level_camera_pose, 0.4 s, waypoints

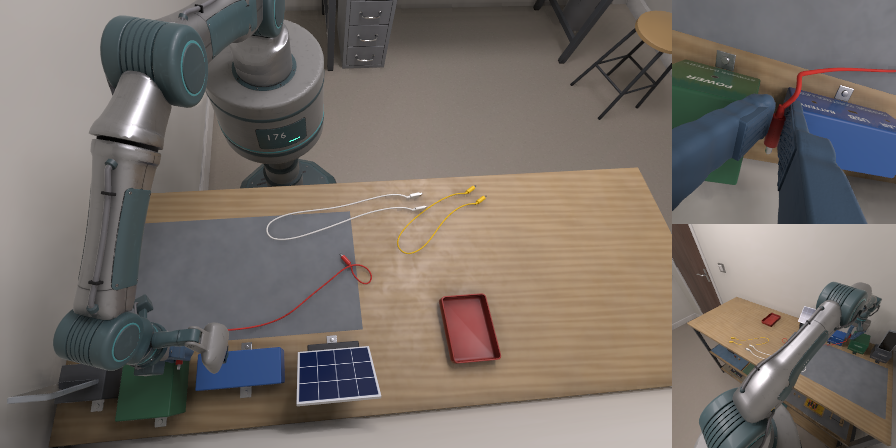R -272 741 48, 8 100 -1, 99 -8 8, 10. Base. Camera 852, 3 91 40, 100 -4 0
R432685262508600499599492508010 B500500500

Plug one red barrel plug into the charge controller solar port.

R452686277513599495599488509005
